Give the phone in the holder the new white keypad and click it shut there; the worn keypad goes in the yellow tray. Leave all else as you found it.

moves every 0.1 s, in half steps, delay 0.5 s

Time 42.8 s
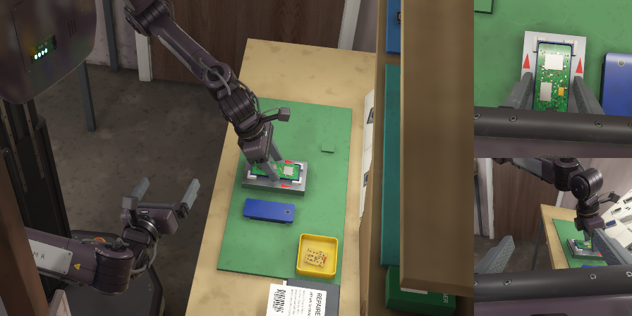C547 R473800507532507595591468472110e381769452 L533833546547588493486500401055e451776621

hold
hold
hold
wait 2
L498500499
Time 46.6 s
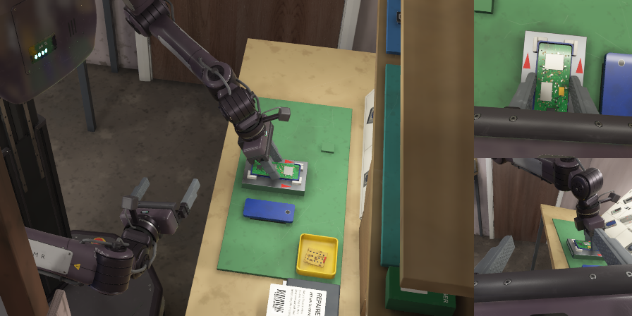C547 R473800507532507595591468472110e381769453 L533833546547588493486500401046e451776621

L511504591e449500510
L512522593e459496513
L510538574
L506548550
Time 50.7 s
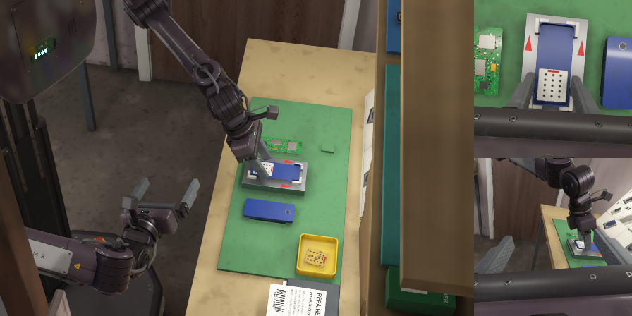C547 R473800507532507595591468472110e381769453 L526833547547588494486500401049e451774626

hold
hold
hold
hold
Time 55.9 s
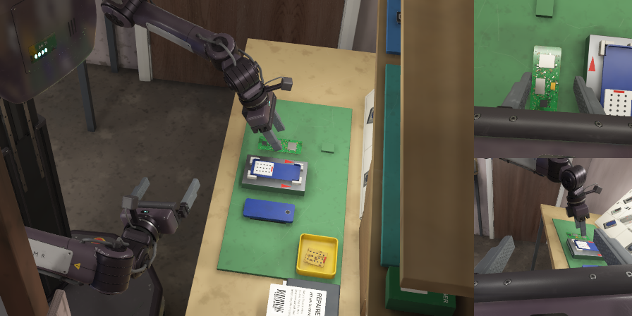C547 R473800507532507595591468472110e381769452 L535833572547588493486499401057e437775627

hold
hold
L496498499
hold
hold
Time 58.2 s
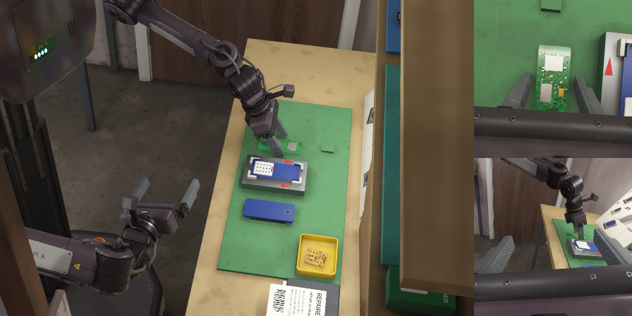C547 R473800507532507595591468472110e381769452 L537840573547588493486500401057e440774628

L499490498
L497478497
L497462489
L494452477e497512480
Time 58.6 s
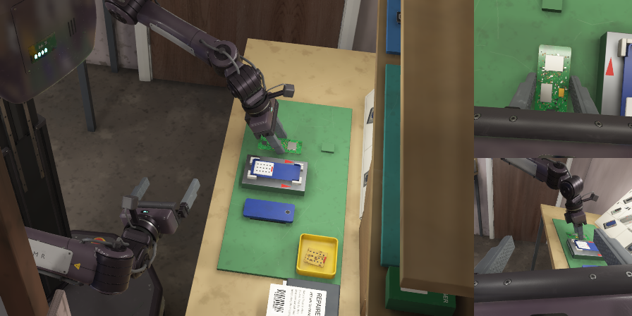C547 R473800507532507595591468472110e381769452 L537840574547588493486500401046e440774629

L492448450e507516471
L486454421e525514470
L484472406e545508476
L485492410500502500500e552504480
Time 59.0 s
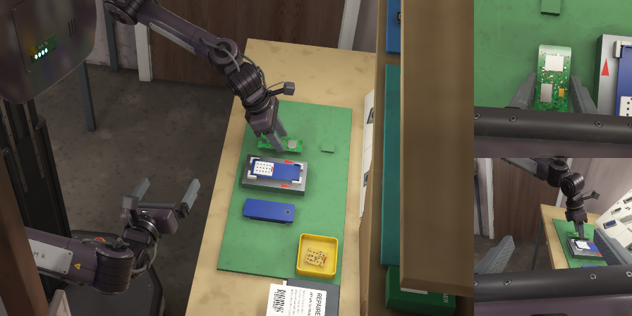C547 R473800507532507595591468472110e381769452 L537837573547588493486500401046e439774628

L488510434e546500486
L490518462e532498491
L493518481e518498495
L495516494e509500496
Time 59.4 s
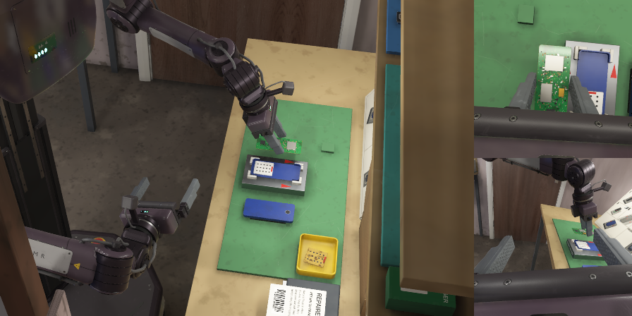C547 R473800507532507595591468472110e381769452 L535827559547588493486500401046e441776624

L498508501e505500497
Le503500497
hold
hold
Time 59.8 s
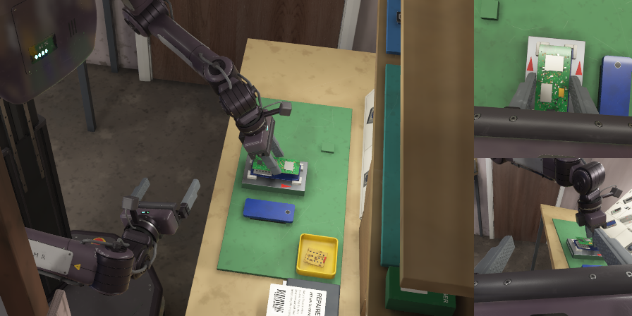C547 R473800507532507595591468472110e381769453 L533830547547588493485500401046e450776621

L500502500
hold
L500502500
L498502501
L498504501
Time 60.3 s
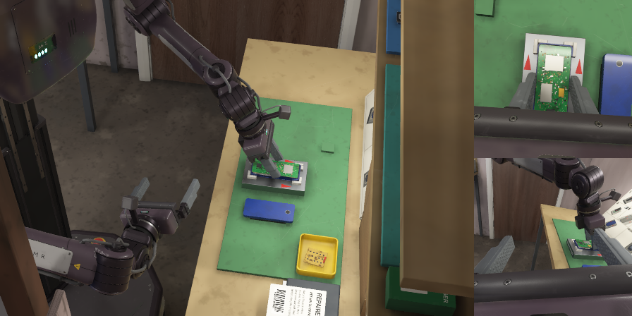C547 R473800507532507595591468472110e381769453 L533831546547588493485500401046e451776621

L498504501
hold
hold
L498502499500500500510
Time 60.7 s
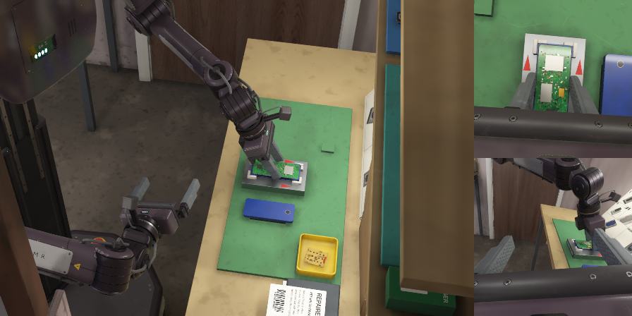C547 R473800507532507595591468472110e381769453 L533832546547588493485500401046e452776621

hold
hold
hold
hold
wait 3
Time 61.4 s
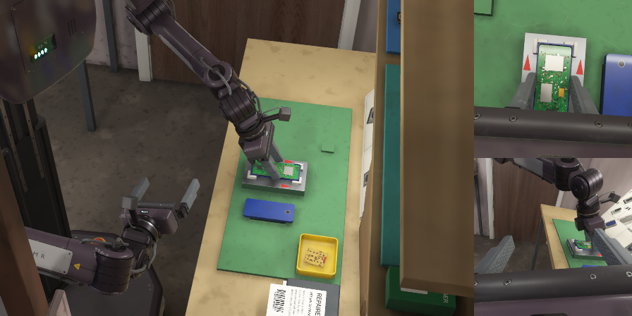C547 R473800507532507595591468472110e381769453 L533833546547588493485500401046e452775622

hold
L498484501
L497472495500500500511
L492468471
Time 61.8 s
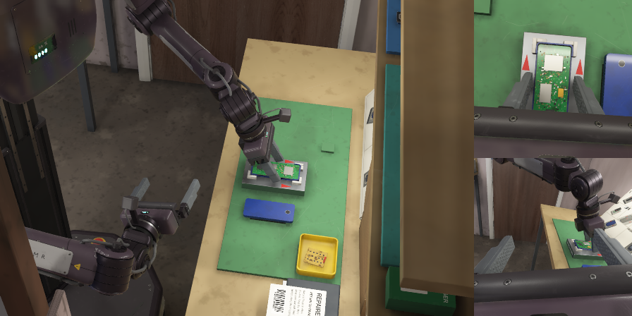C547 R473800507532507595591468472110e381769453 L533833546547588493485500401056e452776621

L487470446
L481486422501500498500
L479504408
L482516420
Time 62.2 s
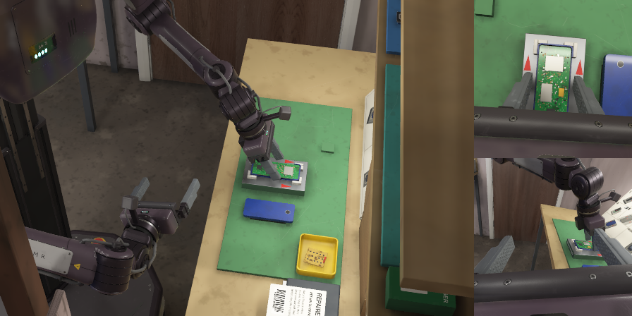C547 R473800507532507595591468472110e381769453 L533831546547588493485500401056e452776622

L486522440
L490520464e517502470
L491516481499500498500e508502481
L494508492e503502490
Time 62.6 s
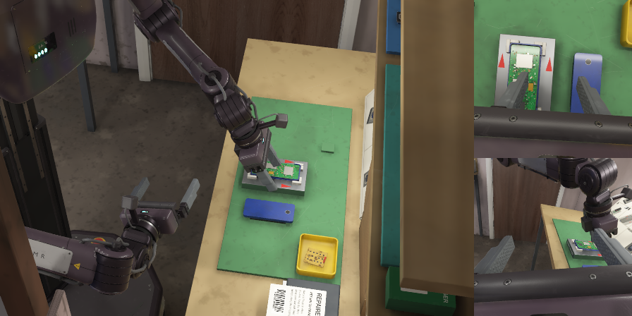C547 R473800507532507595591468472110e381769453 L530827532548588493485500401067e457776616

Le502502494
hold
hold
hold
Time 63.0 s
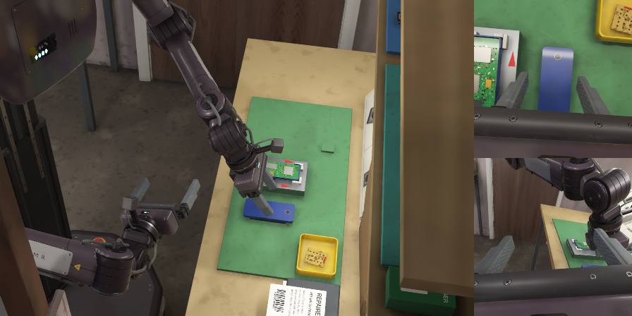C547 R473800507532507595591468472110e381769453 L528832521548588493485501401067e466776608

hold
L501510498
L505522497
L502524499
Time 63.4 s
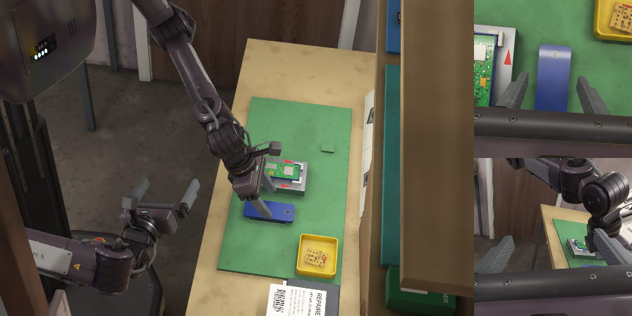C547 R473800507532507595591468472110e381769453 L528833520549587493486500401067e466776607

L499522502
L498518501
L498512501
hold
hold
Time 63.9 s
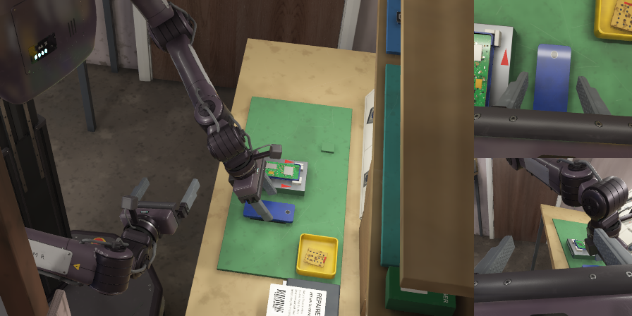C547 R473799507532507595591468472110e381769453 L528835519549587493485500401067e467776606

L499498502499500502476
hold
L498500501500500500500
hold
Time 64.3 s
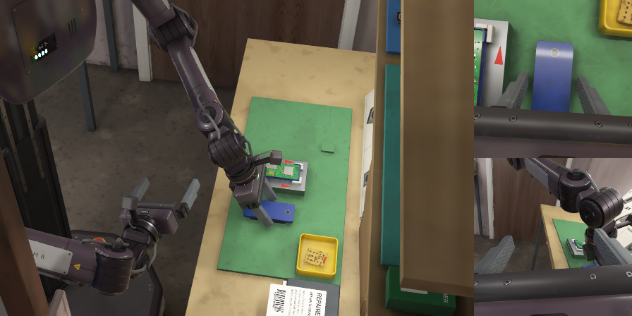C547 R473800507532507595591468472110e381769453 L529839519549587493485500401067e467776606

hold
hold
hold
hold
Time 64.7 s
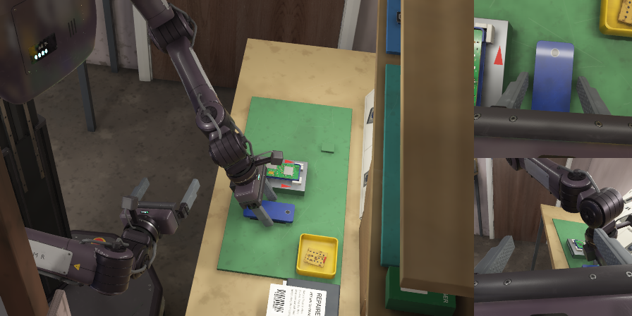C547 R473800507532507595591468472110e381769453 L529840519548588493485500401067e466777606

hold
hold
hold
hold
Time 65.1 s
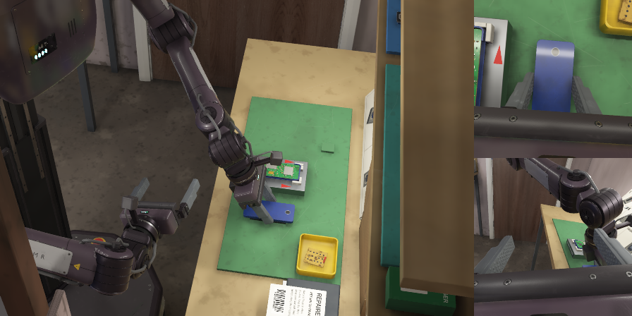C547 R473800507532507595591468472110e381769453 L529840519548587493485500401051e467777606

L499498502
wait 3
L498488501
L499476504
L501464511
L501454523
L506450552
L508458579
L511474591
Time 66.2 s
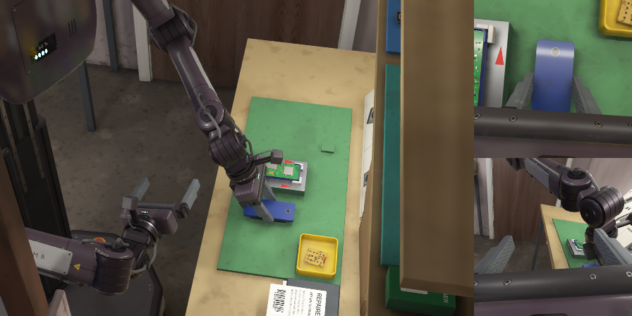C547 R473800507532507595591468472110e381769453 L529838520548587493485500401051e467777606

L513492589
L511506568e459498526
L506514543e475498514
L500516521e495498509
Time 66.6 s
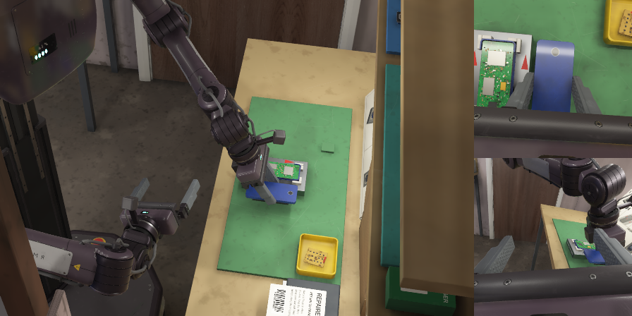C547 R473800507532507595591468472110e381769453 L530829528548587493485500401051e463776611

L500514506e505498504
Le506498500
L498500501
L496498501500502500500
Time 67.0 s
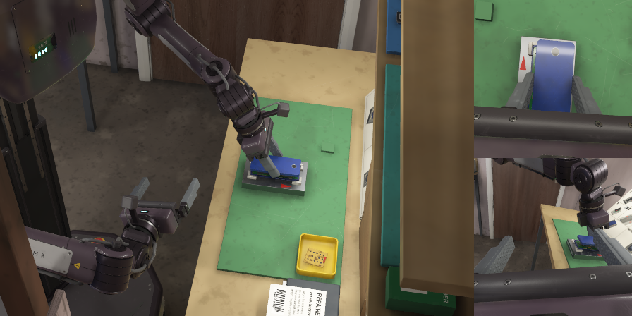C547 R473799507532507595591468472110e381769453 L532828545548588493485500401051e452776621

hold
hold
hold
hold
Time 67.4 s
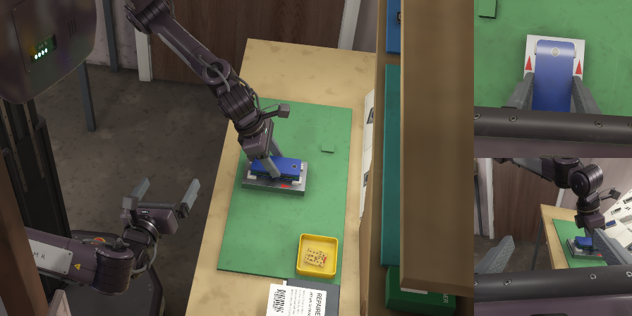C547 R473800507532507595591468472110e381769452 L533830547548587493485500401051e451775622

L500502500
L501506498
L498506499
L498504501
L498504501
hold
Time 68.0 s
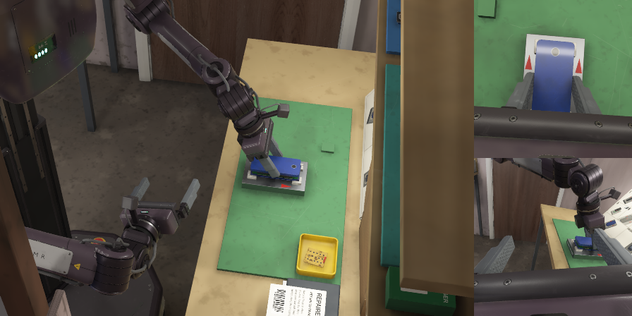C547 R473800507532507595591468472110e381769453 L533830547548588493485500401051e451775622

hold
L498498501
L498494501
hold
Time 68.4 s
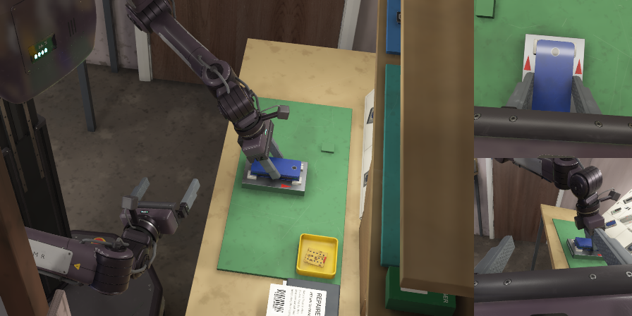C547 R473800507532507595591468472110e381769453 L533831546548587493485500401051e452775623

hold
hold
hold
hold
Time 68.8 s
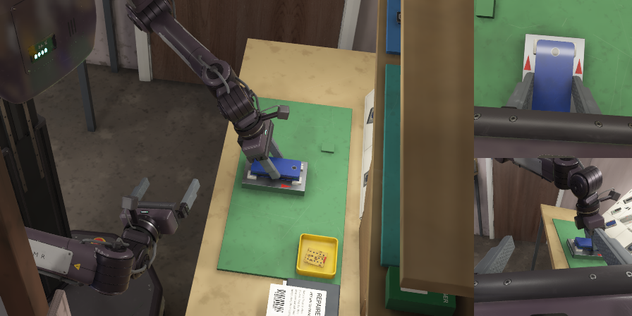C547 R473800507532507595591468472110e381769453 L533831546548587493485500401051e452775623

L498500499500498500500
L498504501
L498504501
L498502501
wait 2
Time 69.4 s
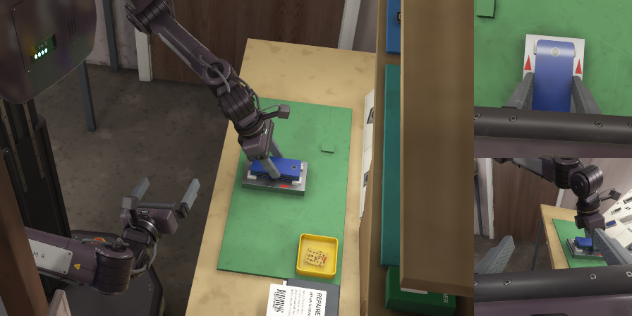C547 R473800507532507595591468472110e381769453 L533831546548588493485500401051e452775622

L498502499
L498506499
L498510501
L498516501
L498520501
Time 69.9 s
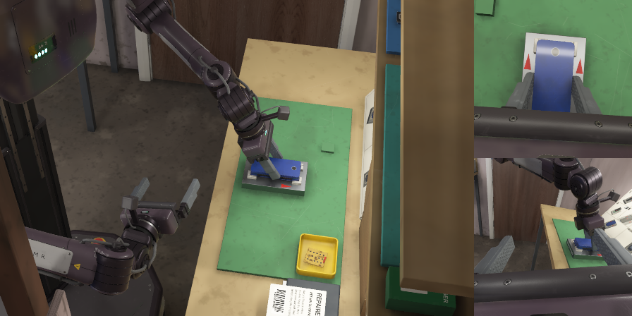C547 R473800507532507595591468472110e381769453 L533832547548588493485500401051e452775622

L498524501
hold
L498520501
L498512501
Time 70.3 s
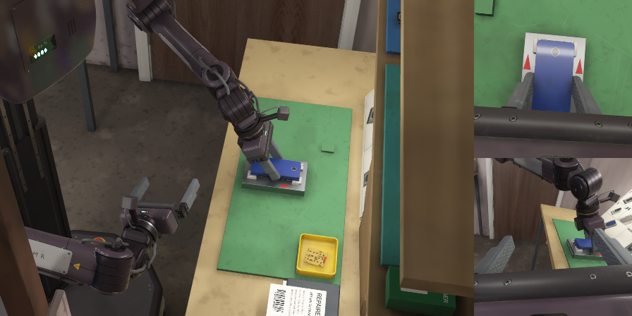C547 R473799507532507595591468472110e381769453 L533832546548587493486500401051e453775623

L498502501
L498500501
hold
hold
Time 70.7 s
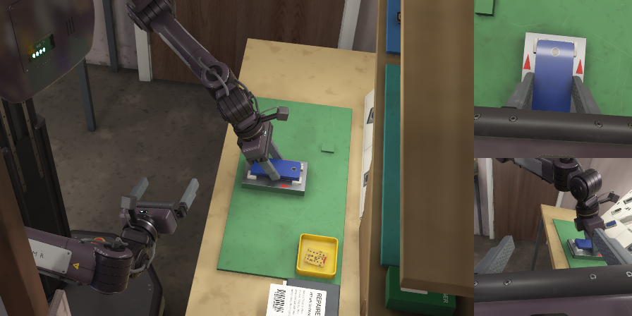C547 R472799507532507595590468472110e381769453 L533833546549587493486500401051e453775623

L498498501
L498496501
L498494501
hold
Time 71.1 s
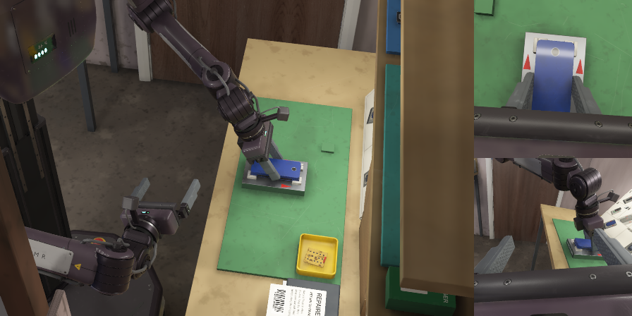C547 R473800507532507595591468472110e381769452 L533833546548587493486500401051e453775623

hold
L498498501
hold
hold
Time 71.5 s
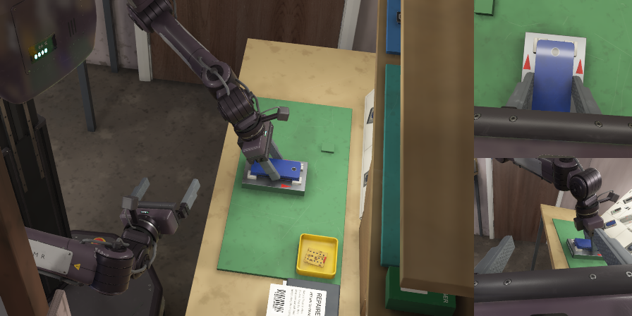C547 R473800507532507595591468472110e381769453 L533833546548587493486500401051e453775623

hold
hold
hold
hold
hold
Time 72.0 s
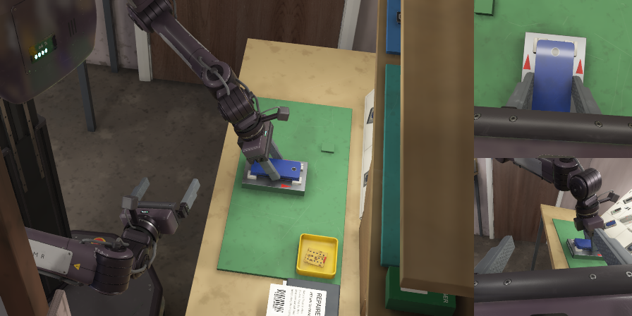C547 R473799507532507594591468472110e381769453 L533833546548587493486500401051e453775623

L498498501500500500515
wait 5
L498494499
L498476499
L491452502501500498500
L474430505499500496500
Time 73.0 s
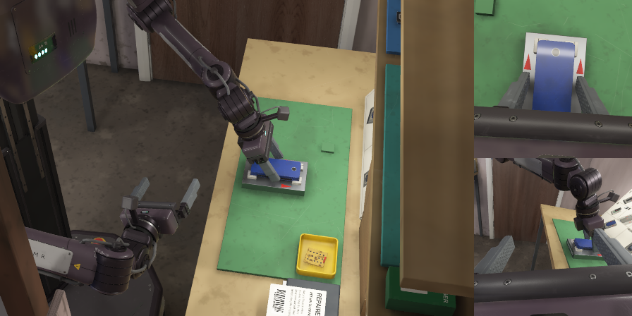C547 R473800507532507595591468472110e381769453 L533832547548587493486500401066e453775623

L457416506499500496500
L443414508500500494500
L439420509500500494500
L450438508500500494500
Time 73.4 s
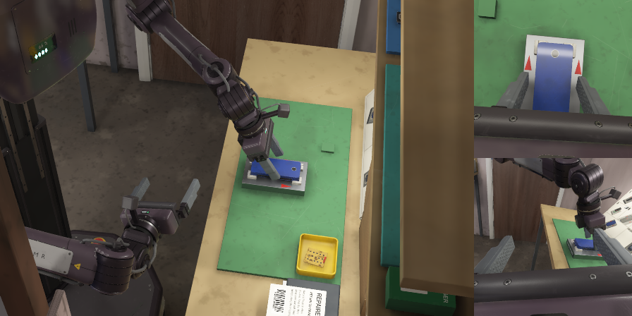C547 R473800507532507595591468472110e381769453 L533829547548587493486500401066e452775623

L465456506500500494500
L480478503
hold
hold
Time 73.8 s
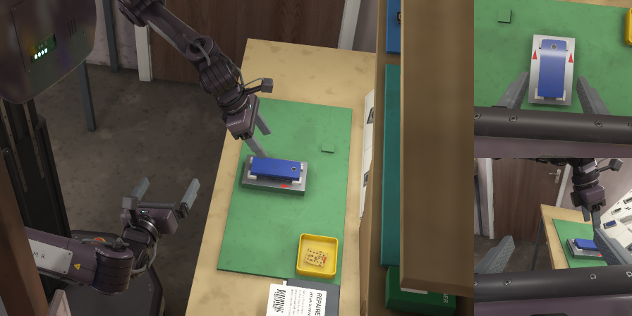C547 R473799507532507595591468472110e381769453 L523811548552585492485500401066e447774627

hold
hold
hold
hold
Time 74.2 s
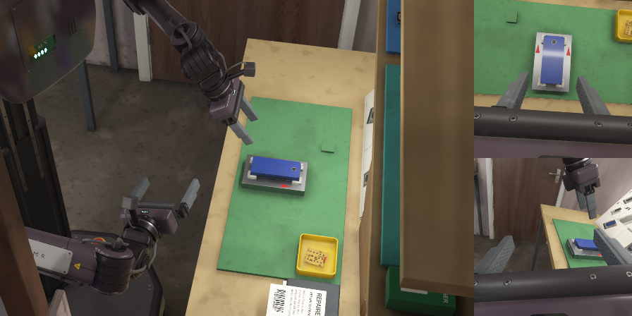C547 R473800507532507595591468472110e381769453 L516803549555583492485500401066e447769633

hold
hold
hold
hold
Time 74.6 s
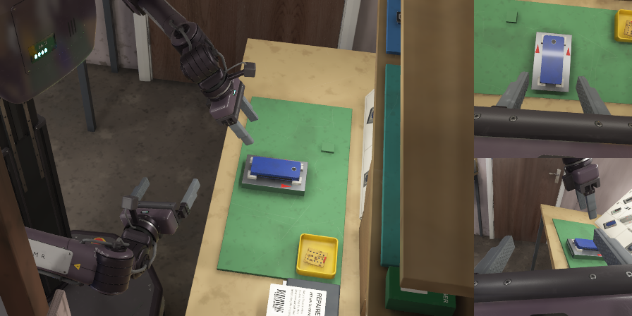C547 R473800507532507595591468472110e381769453 L516803549555583492485500401066e447770633

hold
hold
hold
hold
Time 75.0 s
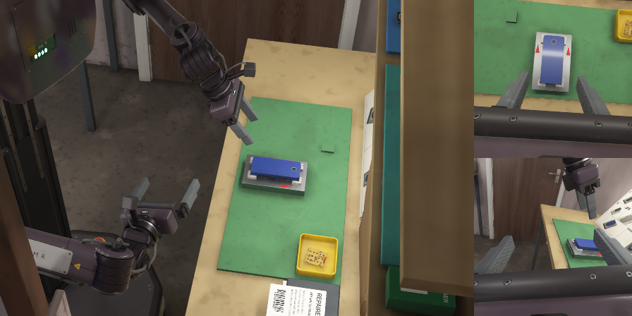C547 R473800507532507595591468472110e381769453 L516803549555583492485500401066e447770633

done
